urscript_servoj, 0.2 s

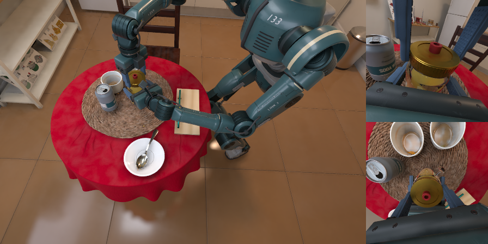R joints 97 3 -95 47 -82 91 100, 589 -31 143, 0 1 -100, -83 -55 -1, 73. L joints 39 8 -28 72 -98 55 -60, 594 -45 83, 31 -91 -27, -95 -32 -1, 84. Torso joints 262. Base. Camera 637 530 706, -23 -48 -85, -94 35 5
servoj([1.6901, 0.0542, -1.6611, 0.8239, -1.4252, 1.5844, 1.7522]) # right
rq_move(86) # right
servoj([0.6852, 0.1319, -0.4864, 1.2632, -1.7028, 0.9655, -1.0432]) # left
rq_move(61) # left
set_torso([0.262])
set_base([0.000, 0.000, 0.0000])

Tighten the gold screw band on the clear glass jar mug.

servoj([1.6900, 0.0513, -1.6611, 0.8219, -1.4251, 1.5846, 1.7441]) # right
rq_move(51) # right
servoj([0.6898, 0.1326, -0.4872, 1.2576, -1.6991, 0.9741, -1.0471]) # left
rq_move(106) # left
set_base([0.000, 0.000, -0.0003])
